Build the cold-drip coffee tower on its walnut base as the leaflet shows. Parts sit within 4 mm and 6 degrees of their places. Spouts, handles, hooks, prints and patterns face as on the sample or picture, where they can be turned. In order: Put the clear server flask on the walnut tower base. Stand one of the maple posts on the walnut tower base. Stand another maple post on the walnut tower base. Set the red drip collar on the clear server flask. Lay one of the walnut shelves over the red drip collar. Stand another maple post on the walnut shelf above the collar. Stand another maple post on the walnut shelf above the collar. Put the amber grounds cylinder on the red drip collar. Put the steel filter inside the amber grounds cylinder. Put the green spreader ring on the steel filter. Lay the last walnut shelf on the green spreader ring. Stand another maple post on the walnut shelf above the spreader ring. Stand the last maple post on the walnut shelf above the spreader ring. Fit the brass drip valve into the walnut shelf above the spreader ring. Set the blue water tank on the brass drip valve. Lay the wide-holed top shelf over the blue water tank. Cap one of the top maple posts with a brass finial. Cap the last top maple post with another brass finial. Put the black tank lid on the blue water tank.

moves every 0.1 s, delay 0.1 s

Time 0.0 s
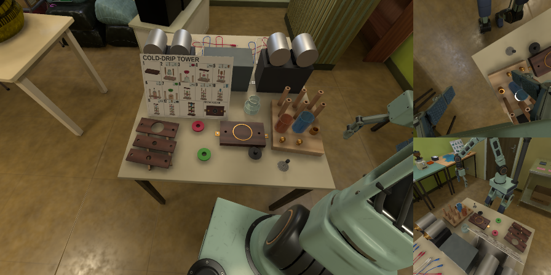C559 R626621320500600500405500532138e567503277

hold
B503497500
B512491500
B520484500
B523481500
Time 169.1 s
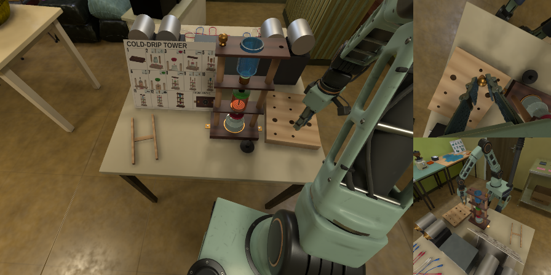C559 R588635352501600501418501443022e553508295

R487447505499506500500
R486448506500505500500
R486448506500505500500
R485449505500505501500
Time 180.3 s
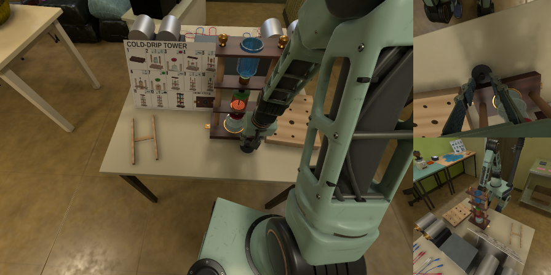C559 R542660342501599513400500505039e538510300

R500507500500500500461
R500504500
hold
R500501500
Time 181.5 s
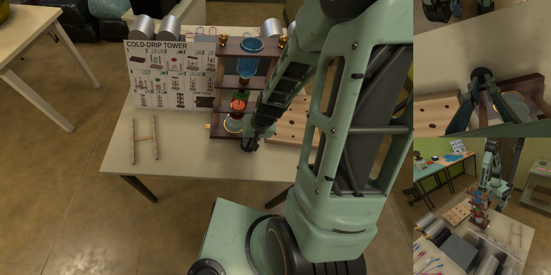C559 R543659342501599513400500505015e538508297

R531466496
R538465497500500500500
R540465499
R539464501
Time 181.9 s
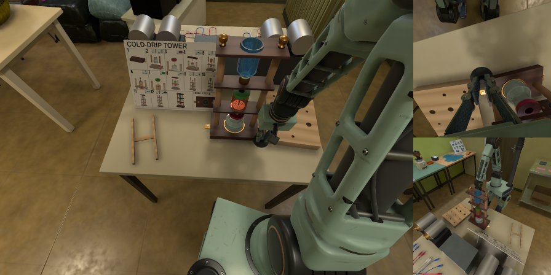C559 R557644340500599514400500505015e544501282

R536462505
R532460509
R527457513
R522455515
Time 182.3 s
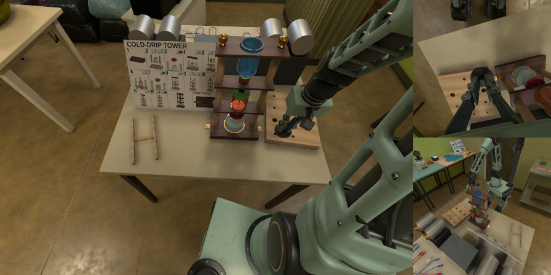C559 R572627343500599514400500505015e546498273

R516453518
R510453519
R505451520
R500451519
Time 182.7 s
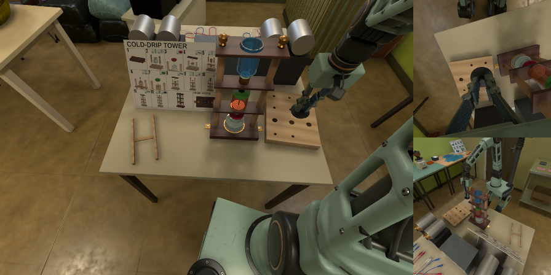C559 R578609349501599514400500505015e546497270

R496451518
R494450518
R492450517
R490450515
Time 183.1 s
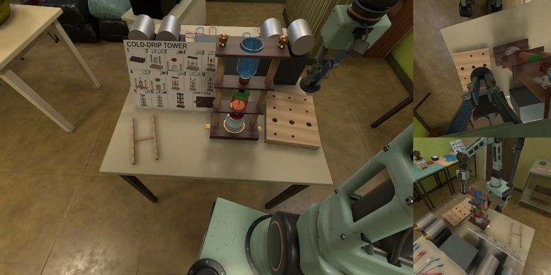C559 R577584358501599514400500505015e545497269

R489450513
R488450511
R484451510
R478454508
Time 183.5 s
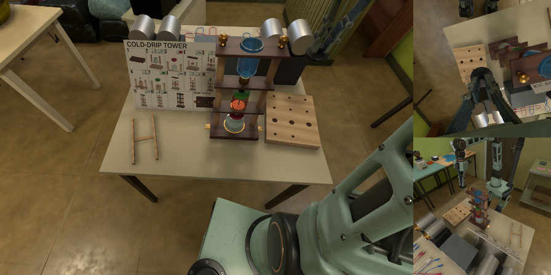C559 R572562363501599514400500505015e544497270

R468463506
R458475505
R450487505
R447497504
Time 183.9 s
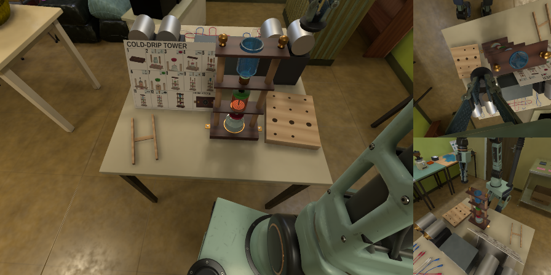C559 R557548366501599514400501505015e542497271

R448503503
R451508503
R461519503
R474527502
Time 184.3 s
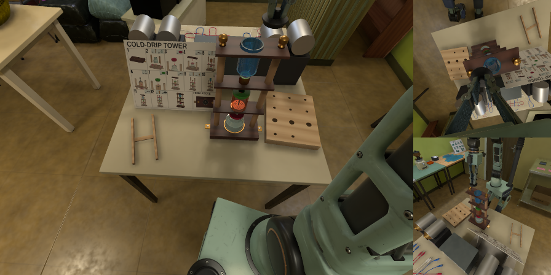C559 R535550367502599514400501505015e539497271

R487525501
R496517500
R500508499
hold
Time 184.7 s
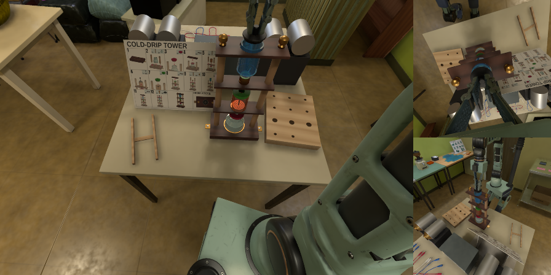C559 R530560367501599514400500505015e538497271

hold
hold
R500503501
R500506501
R501508501
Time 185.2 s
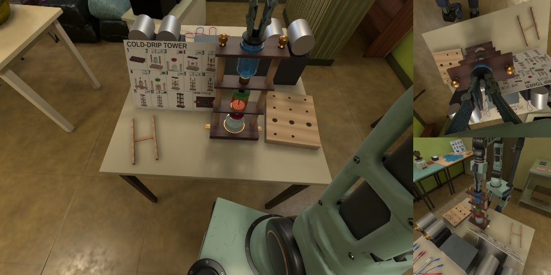C559 R530560367501599514400500505015e538497271

R501508501
R500507500
R499506500
R500503500
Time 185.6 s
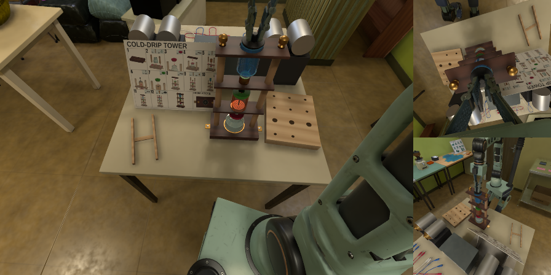C559 R530564368501599514400500505015e538497271

R500501500
hold
hold
R500501500500500500513
hold
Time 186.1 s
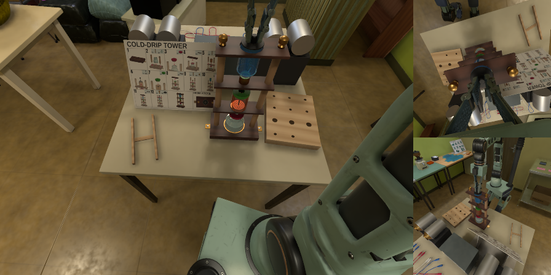C559 R530564368501599513400500505017e538497271

hold
hold
R500497500
R500491500
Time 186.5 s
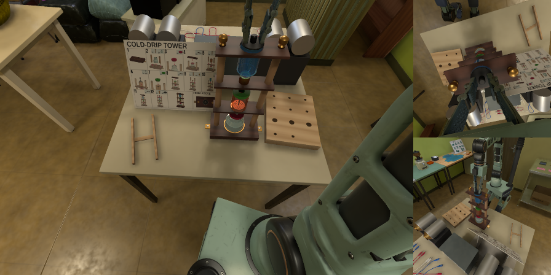C559 R530564368501599513400500505028e538497271

R502483501
R507474502
R517469504500500500540
R531470506500500500540
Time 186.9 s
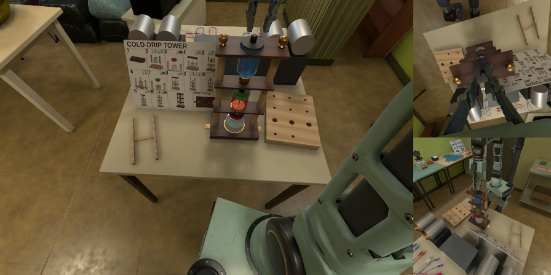C559 R534554368501599514400500505030e539497272

R539475508500500500540
R539482509
R531488508
R521493505
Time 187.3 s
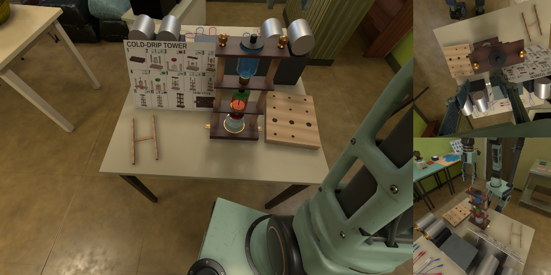C559 R549545372501599514400500505070e541499278

R512496502
hold
hold
hold
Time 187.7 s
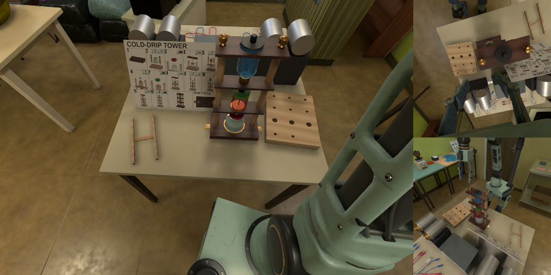C559 R552544372501599514400500505070e542499279

hold
hold
hold
hold
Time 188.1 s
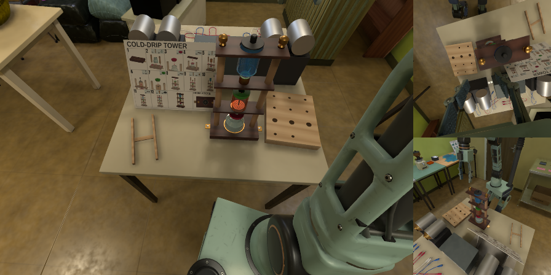C559 R552544372501599514400500505070e542499279

hold
hold
hold
hold
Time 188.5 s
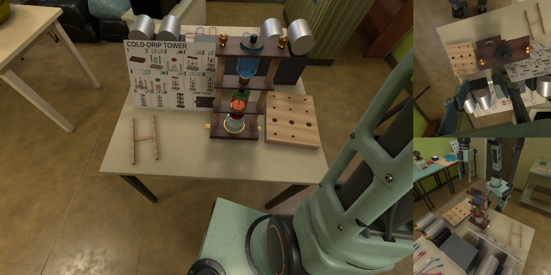C559 R552544372501599514400500505070e542499279

done
